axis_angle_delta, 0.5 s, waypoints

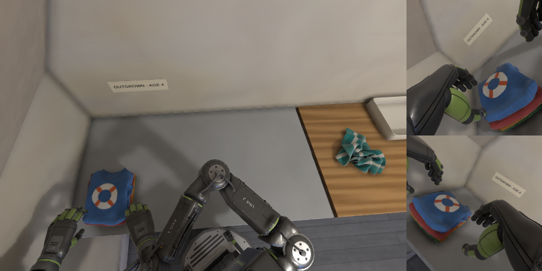R 409 142 177, 38 13 -92, 91 -21 35, 52, tips 15 13 124, 21 81 125, 4 80 125, -13 81 121, -27 82 109. L 514 288 182, 40 -19 -90, -68 60 -43, 52, tips 15 -13 125, 21 -81 126, 4 -80 125, -12 -80 122, -28 -83 110. Base. Camera 225 -17 920, 37 -28 -89, -60 -80 0

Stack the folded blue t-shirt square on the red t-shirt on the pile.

right position: -1.0 -2.3 1.4; rotation: -0.47 0.74 -0.49 2.5; gripper: 9.6; thumb: 0.0 -2.5 -0.1; index: 0.0 2.2 0.0; middle: 0.0 2.6 -0.1; ring: 0.0 2.3 0.0; little: -0.1 2.2 -0.7
left position: -1.1 -1.5 1.5; rotation: 0.35 0.93 -0.13 1.9; gripper: 9.6; thumb: 0.0 2.5 -0.2; index: 0.0 -2.5 -0.2; middle: 0.0 -2.6 0.0; ring: 0.0 -2.3 0.0; little: 0.0 -2.2 -0.7
base: 0.0 0.0 0.0
